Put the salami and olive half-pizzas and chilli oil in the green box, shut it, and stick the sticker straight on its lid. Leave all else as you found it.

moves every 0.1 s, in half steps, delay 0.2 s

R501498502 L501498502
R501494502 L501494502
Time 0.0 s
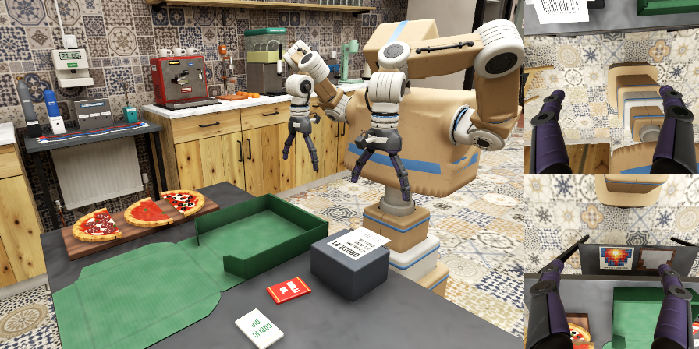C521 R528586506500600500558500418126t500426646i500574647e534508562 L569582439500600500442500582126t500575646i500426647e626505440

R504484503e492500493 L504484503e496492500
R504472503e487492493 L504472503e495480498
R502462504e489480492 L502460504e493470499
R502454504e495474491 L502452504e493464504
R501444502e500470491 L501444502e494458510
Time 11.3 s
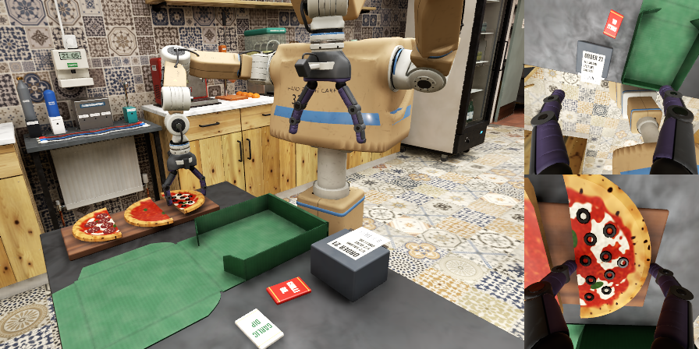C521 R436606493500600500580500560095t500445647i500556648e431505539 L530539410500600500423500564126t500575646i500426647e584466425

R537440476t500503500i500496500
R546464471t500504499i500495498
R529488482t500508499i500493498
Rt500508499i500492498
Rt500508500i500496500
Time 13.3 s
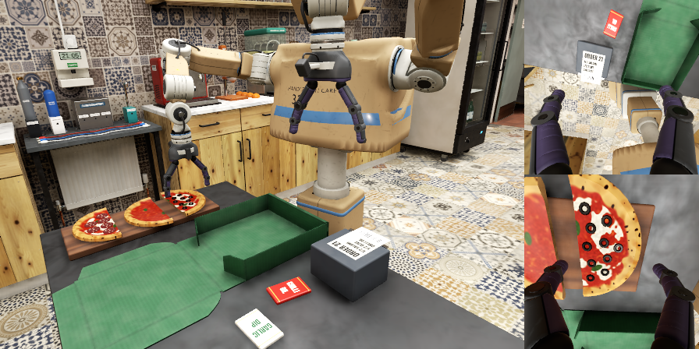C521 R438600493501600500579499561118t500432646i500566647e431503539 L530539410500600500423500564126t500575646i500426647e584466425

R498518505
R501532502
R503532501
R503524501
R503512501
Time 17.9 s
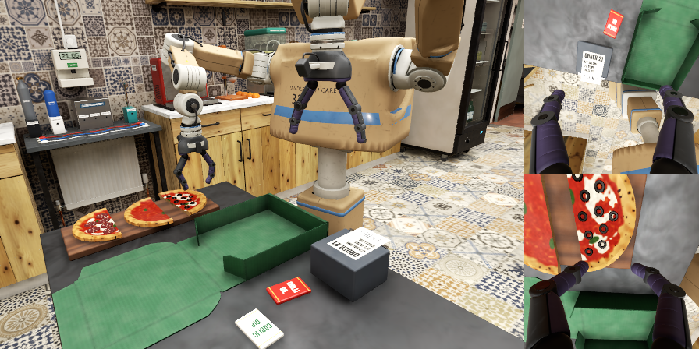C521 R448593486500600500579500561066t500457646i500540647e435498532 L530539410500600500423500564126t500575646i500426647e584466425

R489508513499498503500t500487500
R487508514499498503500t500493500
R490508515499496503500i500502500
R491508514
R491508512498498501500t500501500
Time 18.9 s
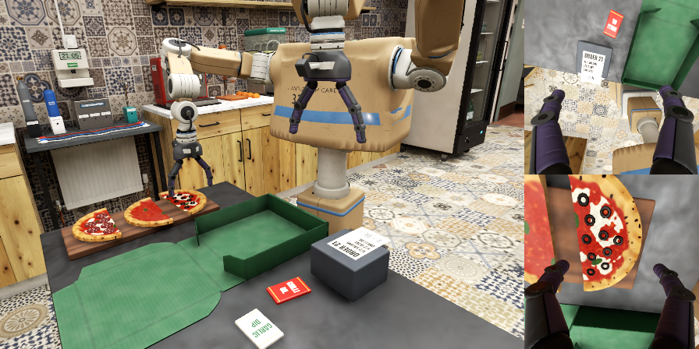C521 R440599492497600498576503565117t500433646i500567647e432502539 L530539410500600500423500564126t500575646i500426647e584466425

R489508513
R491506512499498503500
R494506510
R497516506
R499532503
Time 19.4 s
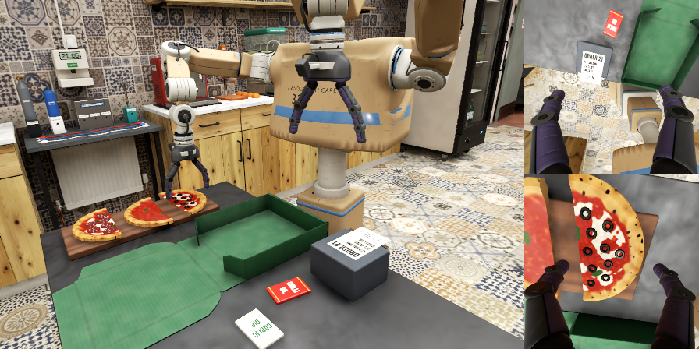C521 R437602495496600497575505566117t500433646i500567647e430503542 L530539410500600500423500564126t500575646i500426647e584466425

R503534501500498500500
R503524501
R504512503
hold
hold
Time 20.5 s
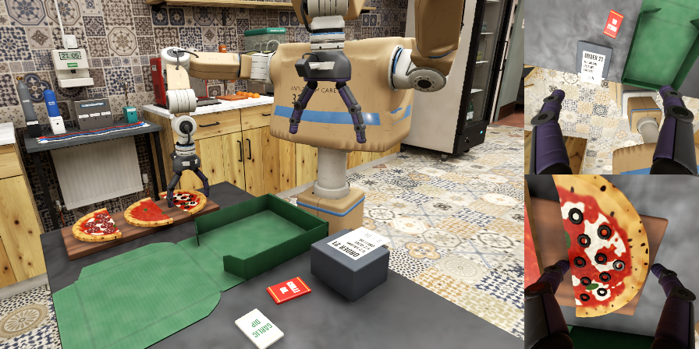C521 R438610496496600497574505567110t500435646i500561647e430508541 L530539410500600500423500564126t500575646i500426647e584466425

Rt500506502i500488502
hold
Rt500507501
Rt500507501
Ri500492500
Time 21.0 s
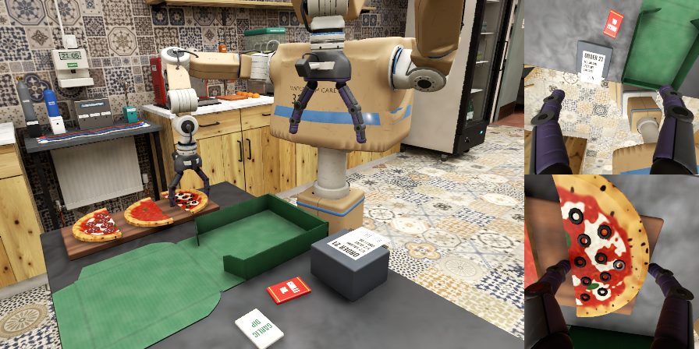C521 R439609496496600497574505567105t500436647i500558648e430508541 L530539410500600500423500564126t500575646i500426647e584466425

Rt500506501
Ri500491500
R501498502
R501496502
R500492500
R500490500
R502484499
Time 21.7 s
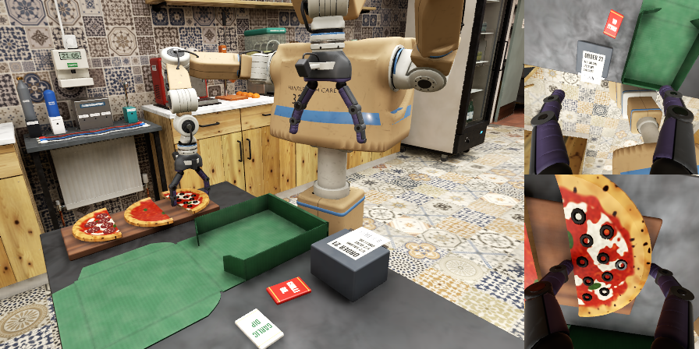C521 R439609497496600497574505567100t500440647i500557647e430508542 L530539410500600500423500564126t500575646i500426647e584466425

R502482499i500491501
R503488501t500506500i500490501
Rt500507500i500491500
Ri500491500
Rt500506500i500492500
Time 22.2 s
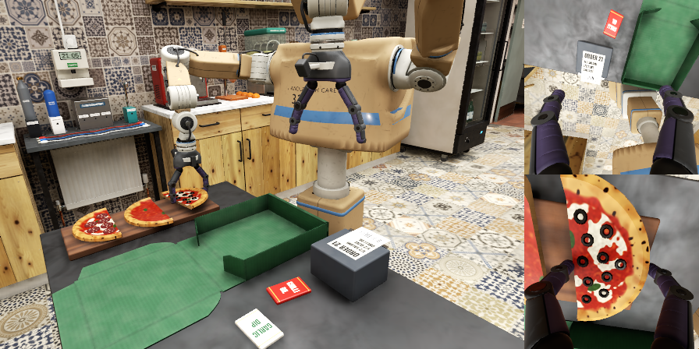C521 R438607496496600497574505567097t500441647i500554647e430507542 L530539410500600500423500564126t500575646i500426647e584466425

R503492501t500503500i500496500
R503468501t500502500i500498500
R504444500t500501500i500499500
R513438495i500499500
R524440485500502500500t500502500i500497500
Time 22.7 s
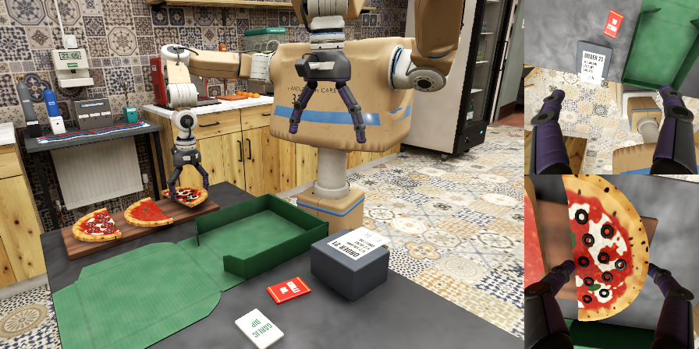C521 R438602496496600497574505567096t500442646i500554647e430503544 L530539410500600500423500564126t500575646i500426647e584466425

R547458465502504499500t500500499i500504500
R565478451
R545492466t500499500
R518496488
R504498500
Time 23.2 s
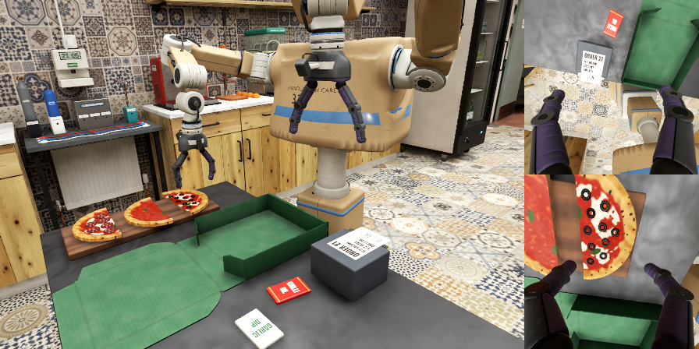C521 R449592488496600497575505566097t500443646i500556647e434498534 L530539410500600500423500564126t500575646i500426647e584466425

hold
hold
hold
R484512513t500493500i500508500
R466526525t500491500i500510500
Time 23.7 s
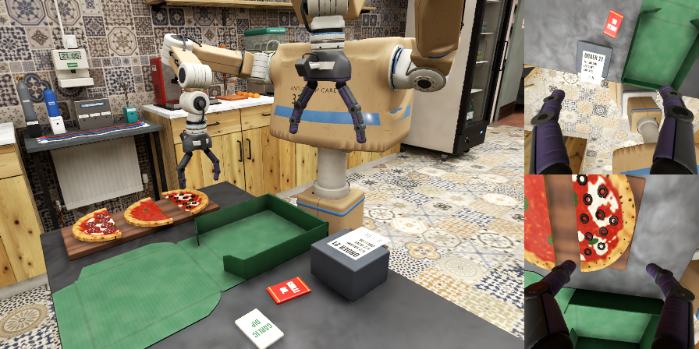C521 R449592488497600497575504566098t500442646i500557647e434498534 L530539410500600500423500564126t500575646i500426647e584466425

R458532532
R458536532
R471544522
R484552513
R496544505
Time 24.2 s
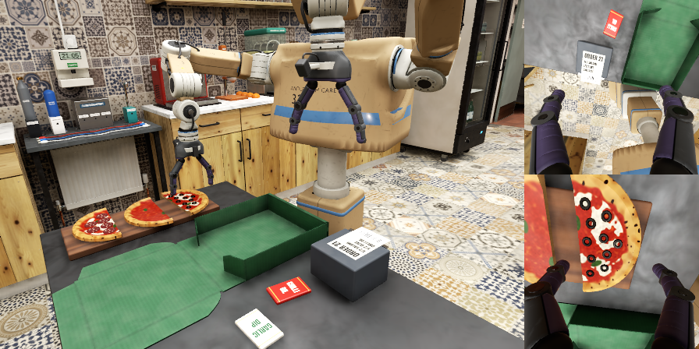C521 R440600494497600497575504566117t500433646i500566647e430505541 L530539410500600500423500564126t500575646i500426647e584466425

R501528502
R503512501
hold
R504498503
hold
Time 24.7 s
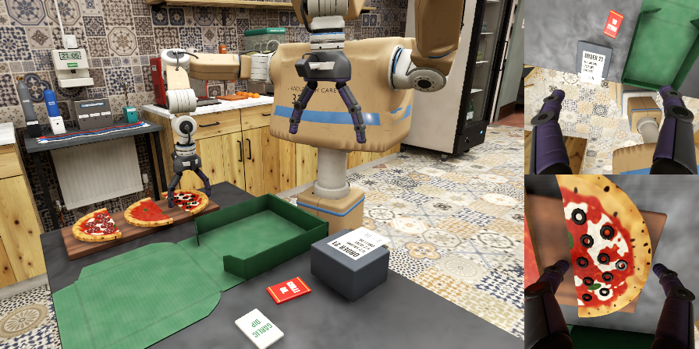C521 R438609495497600497575504566117t500433646i500566647e430510540 L530539410500600500423500564126t500575646i500426647e584466425

hold
hold
Rt500513500i500489499
R504498503i500489500
R505498502t500512500i500489499
Rt500505500i500499500
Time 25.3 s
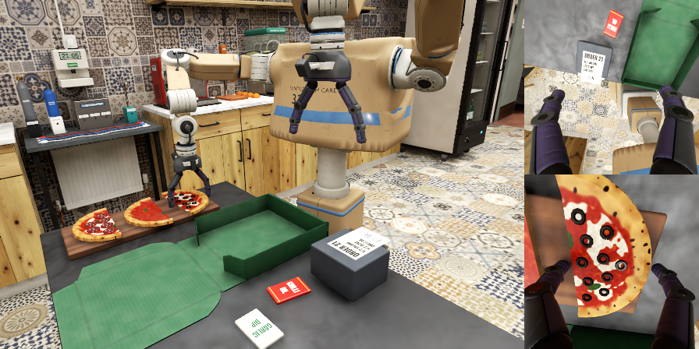C521 R439609495496600497575505565106t500439646i500561646e430510541 L530539410500600500423500564126t500575646i500426647e584466425

R504500503t500498501i500494501
R505500504t500501502i500490502
R505498504
R505500504t500507501i500489501
R505500504i500491501
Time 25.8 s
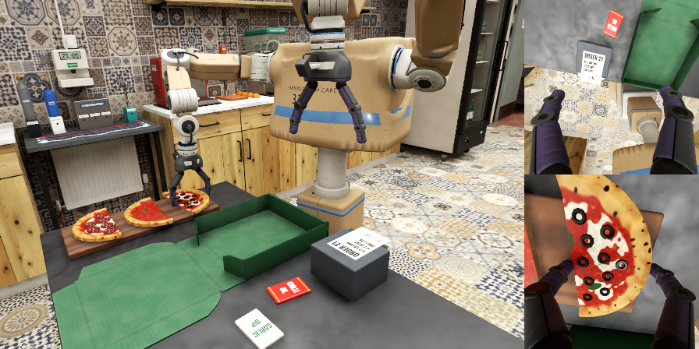C521 R439609496496600497575505565101t500439647i500557647e430510541 L530539410500600500423500564126t500575646i500426647e584466425

R505500504
R505500504i500492500
hold
R505498504
Rt500508500i500492500
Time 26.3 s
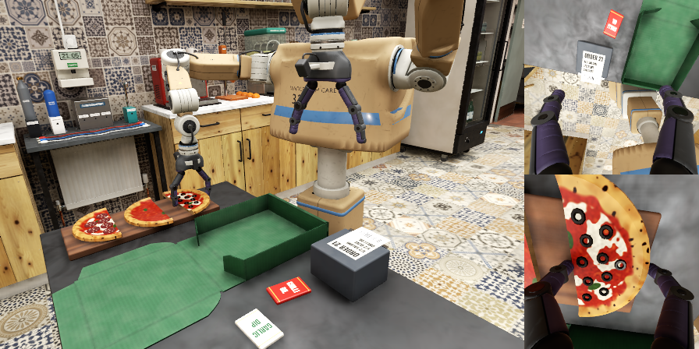C521 R440609496496600497575505565098t500440646i500554647e430510541 L530539410500600500423500564126t500575646i500426647e584466425

R504498503t500509500i500492500
R504496503
R504492503
R503486501
R502482499t500508501i500491501
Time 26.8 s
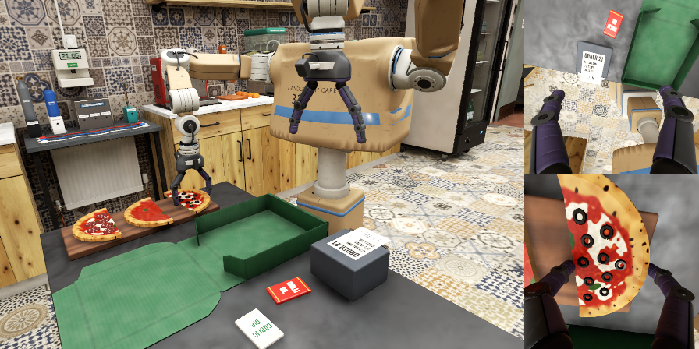C521 R440609497497600497575504566095t500443646i500554646e429509542 L530539410500600500423500564126t500575646i500426647e584466425

R503480501
R504484500
hold
hold
hold
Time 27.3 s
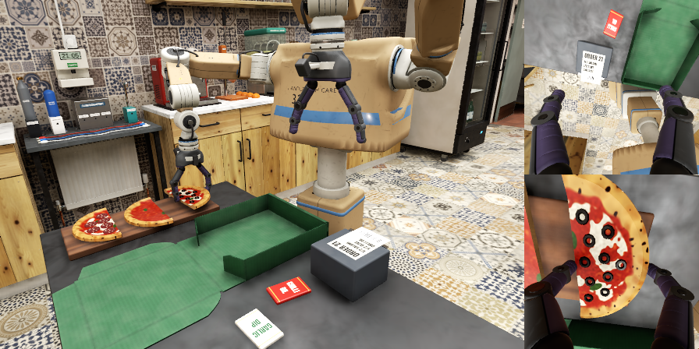C521 R440606496497600497575504565092t500444646i500553647e430508542 L530539410500600500423500564126t500575646i500426647e584466425

R511478494
R520462487e508476485
R526458481t500507500i500490500e511470478
R532462478
R536468474
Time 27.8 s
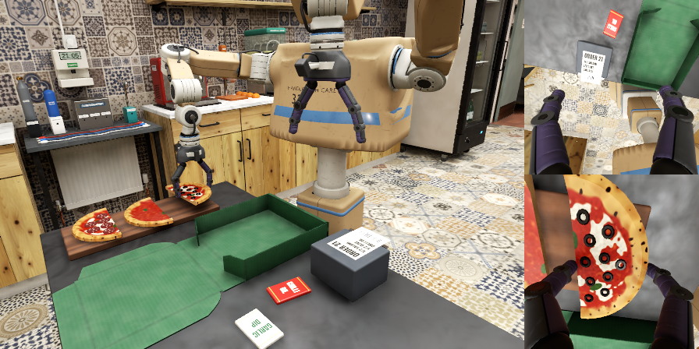C521 R444600494497600497575504566091t500445646i500552647e431503540 L530539410500600500423500564126t500575646i500426647e584466425

R542472468
R553482460500502500500
R563490452
R567496448500502500500
R569498447500504500500
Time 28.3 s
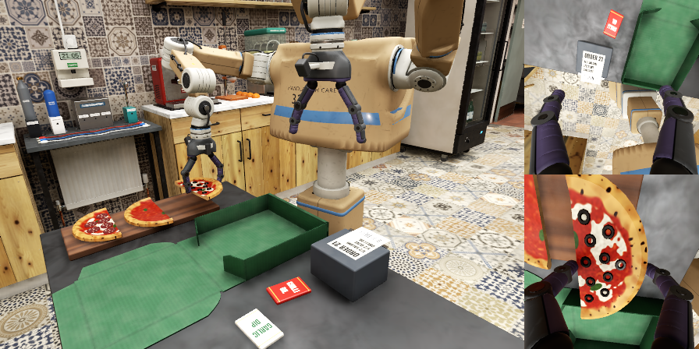C521 R456595484496600497576504565089t500446646i500551647e437500527 L530539410500600500423500564126t500575646i500426647e584466425

R571496446
R567496448500502500500e549500439
R567498448497504499500t500508500i500490500e554502441
R567498448
R568496449500502500500
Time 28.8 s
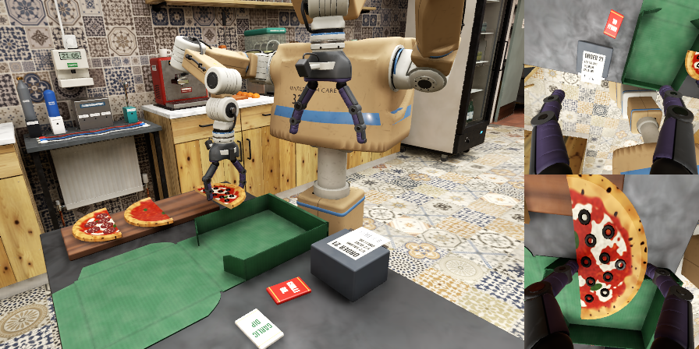C521 R475595468496600498578504562088t500446646i500551647e450501509 L530539410500600500423500564126t500575646i500426647e584466425

R565496449500502500500
R567496448498504501500
R566498450
R563500452497502499500
R553500460
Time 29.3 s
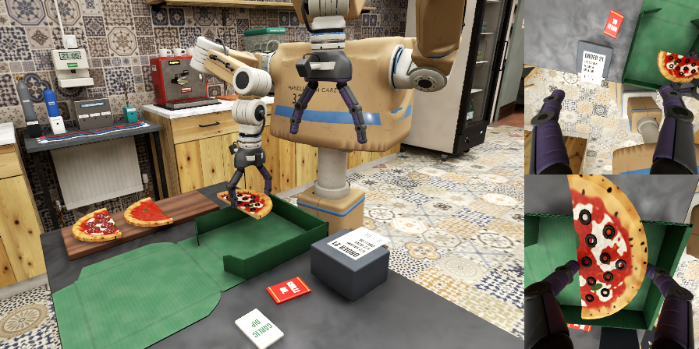C521 R493595453496600498580504560087t500447646i500550646e469504496 L531539409500600500423500564126t500575646i500426647e584466425

R532498478
R509496495
hold
hold
hold
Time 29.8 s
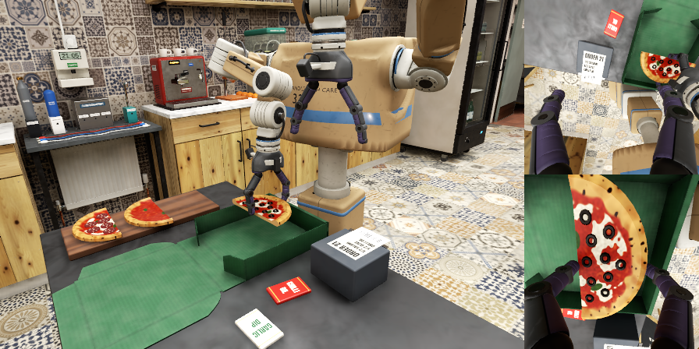C521 R501595447496600497580504560086t500447646i500550646e478505492 L531539409500600500423500564126t500575646i500426647e584466425

hold
hold
R500498504
R497498506
hold
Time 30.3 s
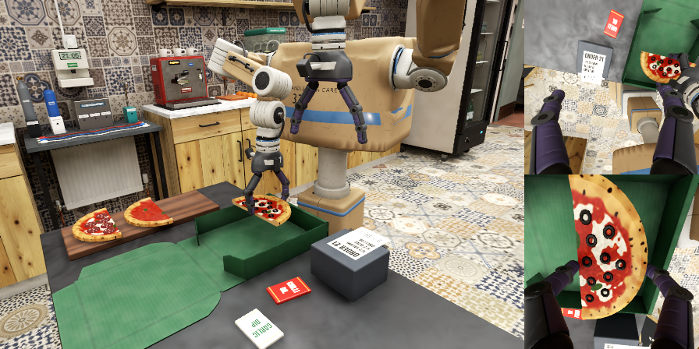C521 R501595447496600497580505560086t500448646i500550646e478505492 L531539409500600500423500564126t500575646i500426647e584466425

hold
R500498504t500505500i500490500
Rt500505500i500492499
Ri500497500
Rt500499500i500497500
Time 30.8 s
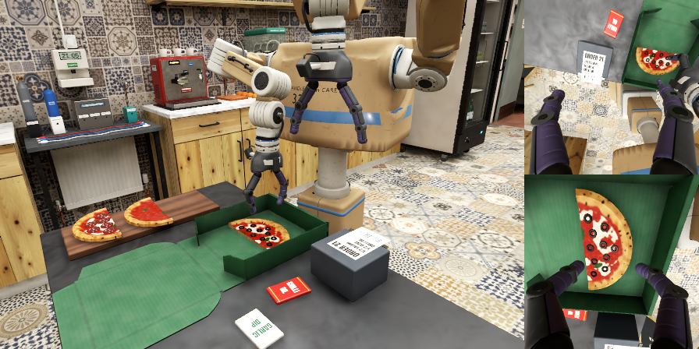C521 R500595447496600497580505560065t500456646i500538646e477505492 L531539409500600500423500564126t500575646i500426647e584466425

Rt500504500i500493500
Rt500502500i500499500
Rt500506499i500495499e497512499
Rt500502500i500505500
hold
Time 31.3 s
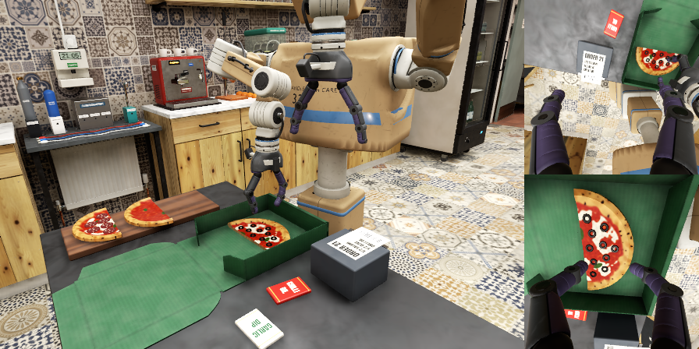C521 R500595447496600497580505560057t500460646i500533646e477506492 L531539409500600500423500564126t500575646i500426647e584466425

hold
hold
B500500501
R498498505 B500500502
R496498505500502500500 B500499503
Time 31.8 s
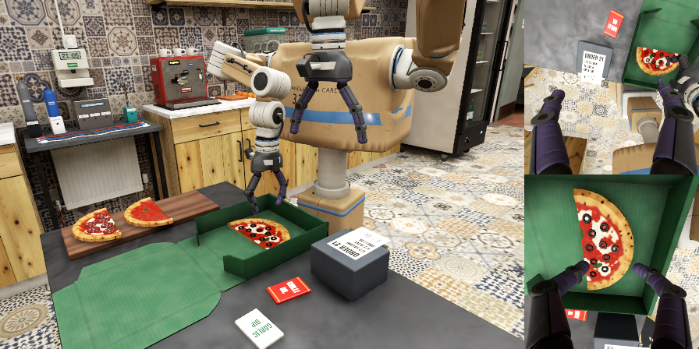C521 R500595447497600497580504560059t500461646i500537646e477507492 L531539409500600500423500563126t500575646i500426647e584466425

R494498506 B499499504
R495496507500502500500 B499499506
R495496507500504500500 B500499507
R492498507 B499499508
R492498507500504500500 B499499509
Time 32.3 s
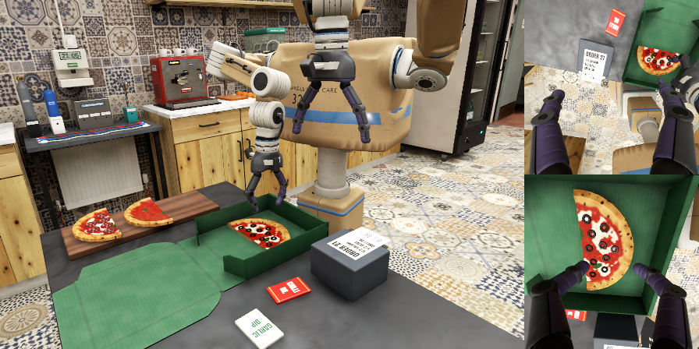C521 R500595448496600497580504560060t500461646i500537646e476507492 L533539409500600500422500562126t500575646i500426647e586466426

R493496508 B499498510
R490498507500504500500 B499498511
R487498509500506500500 B499498512
R487498509500506500500 B499498513
R487496509497506499500 B499498515
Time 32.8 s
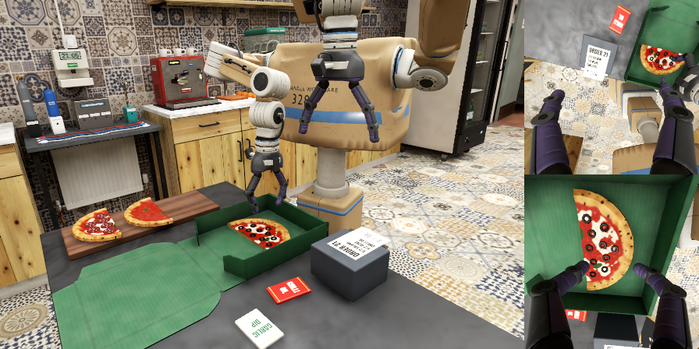C521 R500595447496600498580504560060t500461646i500537646e474507490 L537539410500600500419500559126t500575646i500426647e589466428

R488496511498506501500 B499498515
R488498511500506500500 B498497516
R485498510500506500500 B498497517
R483498511500506500500 B498497518
R483498511500508500500 B498497519
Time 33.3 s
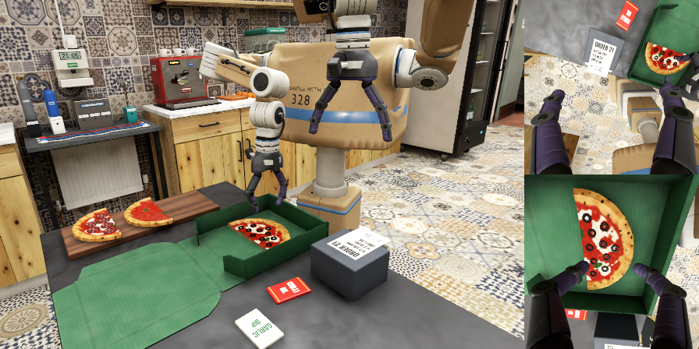C521 R500595447496600497580505560060t500461646i500537646e471507488 L543539410500600500416500554126t500575646i500426647e594466432

R482498512500508500500 B498497520
R483498514500508500500 B499497520
R483498514500508500500 B499497521
R482498512500508500500 B498496522
R480496513500508500500 B498496522
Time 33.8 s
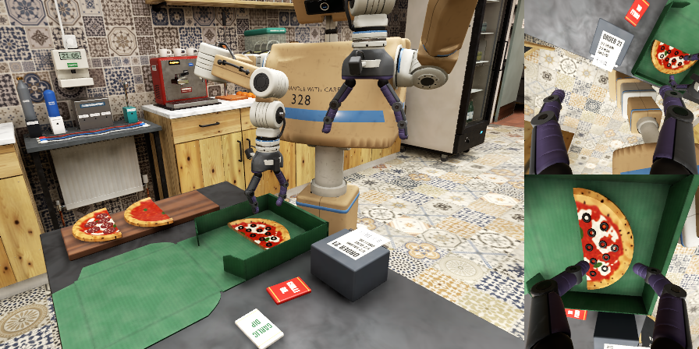C521 R501595447496600497580505560060t500461646i500537646e468507485 L551539411500600500412500547126t500575646i500426647e600466437

R480496513500508500500 B498496523
R480498513502510499500 B498497523
R480498513502510499500 B498497523
R480498513500510500500 B497496523
R478498514500510500500 B497496525
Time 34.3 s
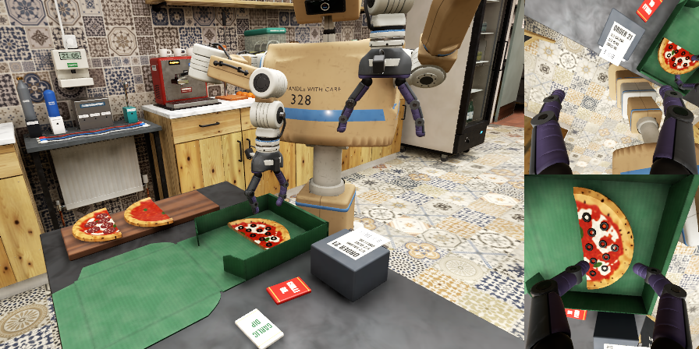C521 R501595447497600497580504560060t500461646i500537646e465507481 L559539413500600500408500539126t500575646i500426647e606466443

R478496514500508500500 B498496525
R480498513500508500500 B498496524
R477498512500510500500 B498496524
R478498514500510500500 B498496525
R478496514500510500500 B498496525
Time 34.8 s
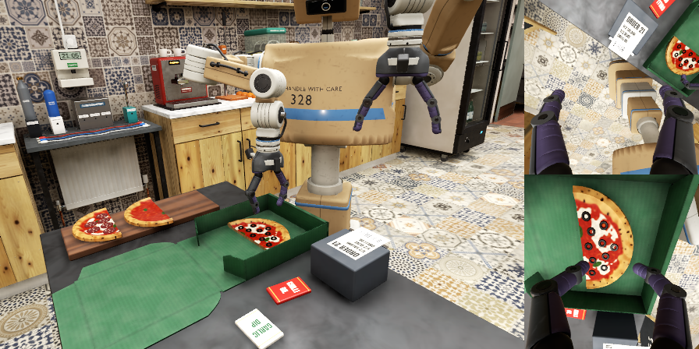C521 R501595447497600497580504560060t500461646i500537646e462508476 L569539416500600500405500531126t500575646i500426647e613466450

R478496514500510500500 B498496524
R480498513500510500500 B498496524
R480498513500508500500 B497496524
R480498513500508500500 B497496525
R480496513500510500500 B498496524
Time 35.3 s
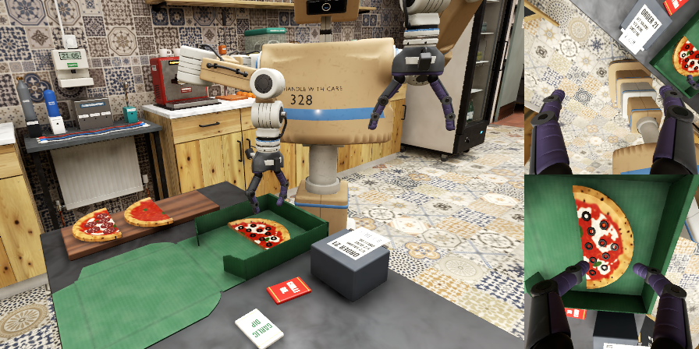C521 R501595447497600497579504561060t500461646i500537646e459508472 L577539420500600500402500521126t500575646i500426647e618466458

R479498511501510502500 B498496523
R479498511501508502500 B498497522
R480498513500508500500 B498497522
R482498512500510500500 B498496523
R482498512500508500500 B498496522
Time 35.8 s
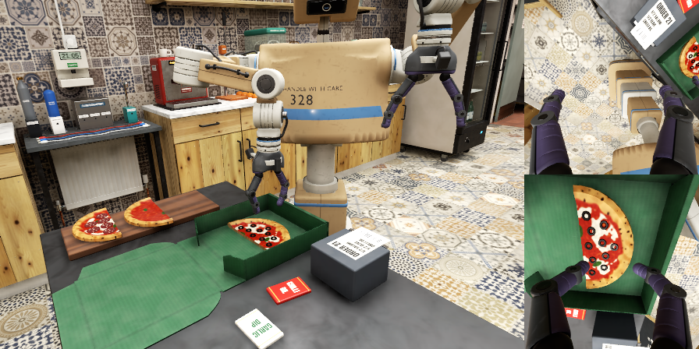C521 R501595447497600497579505561060t500461646i500537646e458508467 L586539424500600500401500513126t500575646i500426647e623466466

R482498512500508500500 B498497521
R483498511500508500500 B498497520
R483496511500508500500 B498497519
R483496511500506500500 B499497519
R484498509500506500500 B499497518
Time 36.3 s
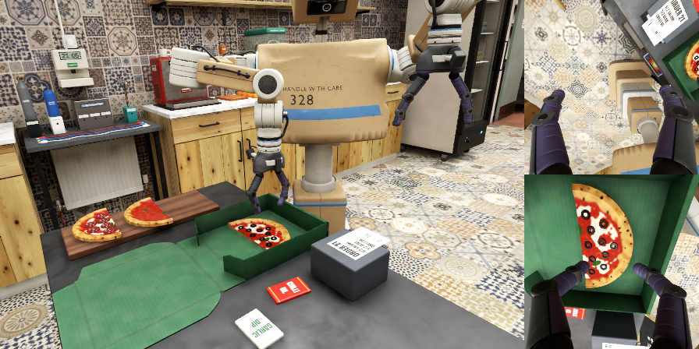C521 R502595447497600497579505561060t500461646i500537646e456509462 L592539429500600500400500504126t500575646i500426647e626466473

R484498509500506500500 B498497517
R485498510500508500500 B498497516
R487496509500506500500 B499497516
R489498508500506500500 B499498514
R490498507500506500500e495494503 B499498513
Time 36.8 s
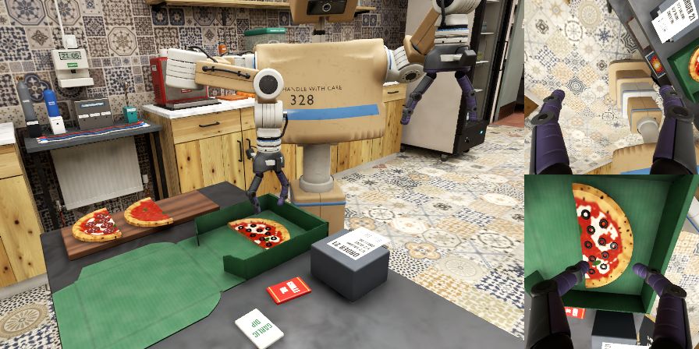C521 R502595447497600497579504561060t500461646i500537646e455509458 L598539433500600500400500498126t500575646i500426647e628466479

R490498507501504502500 B499498512
R489496506501504502500 B499498511
R490496507500504500500 B499498510
R492498507 B499499509
R494498506500502500500 B499499508
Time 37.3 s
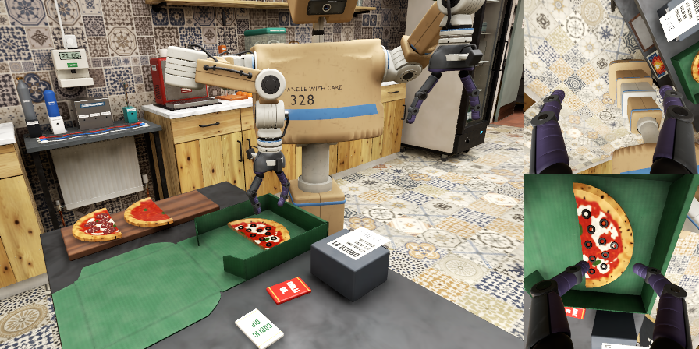C521 R502595446496600497579505561060t500461646i500537646e456508455 L601539436500600500400500493126t500575646i500426647e630466484

R496496505500504500500 B499499507
R496496505 B499499506
R496498505 B500499505
B500499504
R497498504500502500500
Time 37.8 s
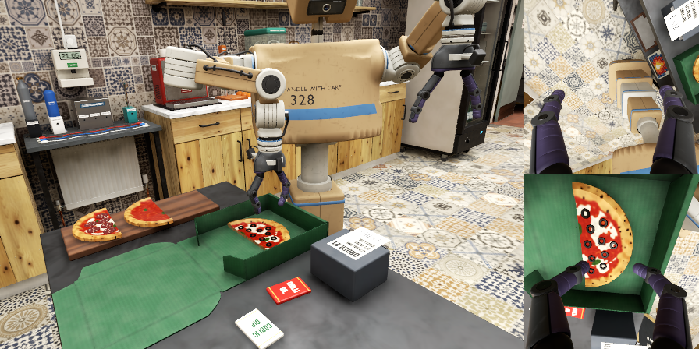C521 R502595446497600497579505562060t500461646i500537646e456508454 L603539438500600500400500491126t500575646i500426647e630466486

hold
hold
hold
R468496504t500491500i500510500e473486510
R433494507t500479500i500522500e444466523
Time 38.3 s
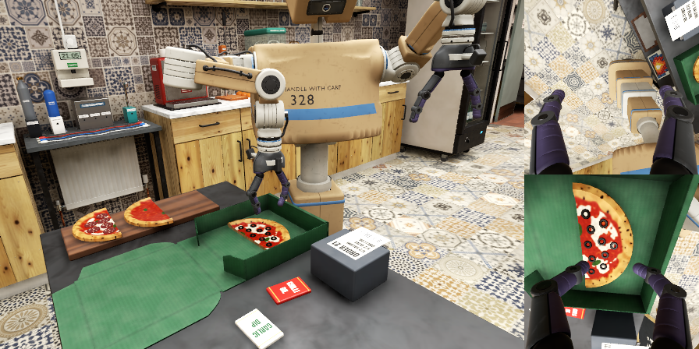C521 R502595447497600497579504561060t500461646i500537646e455508453 L603539438500600500400500491126t500575646i500426647e630466487

R406492507501500497500t500468500i500533500e419458539
R393492508502502499500t500472500i500528500e410466549
R391492509502502499500t500486500i500518499e408488557
R391492509502502499500t500494499e407506564
R389492510502502499500t500497499i500502500e415508571
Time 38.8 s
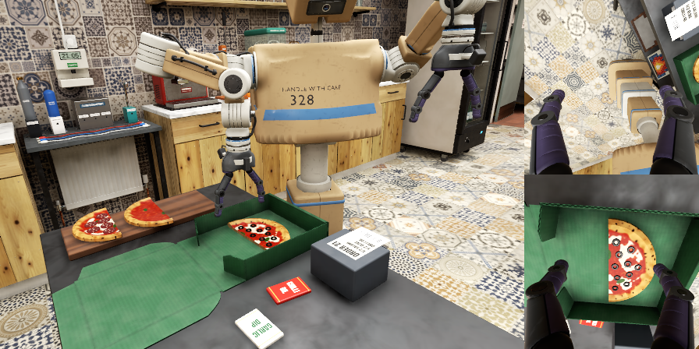C521 R477594448498600497580503561126t500427647i500572647e434500465 L603539438500600500400500491126t500575646i500426647e630466487

R391492509t500498499e427512571
R393492508503500501500e434516572
R390492507503502501500
R392496506
R390498507501502502500
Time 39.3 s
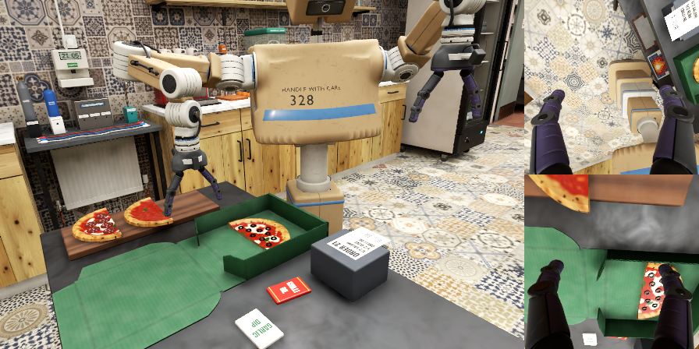C521 R447593450500600500580500560126t500425646i500574647e413505486 L603539438500600500400500491126t500575646i500426647e630466487

R393500508501500502500
R392502506500500500500
R391506504
R391508504
R391510504502500504500
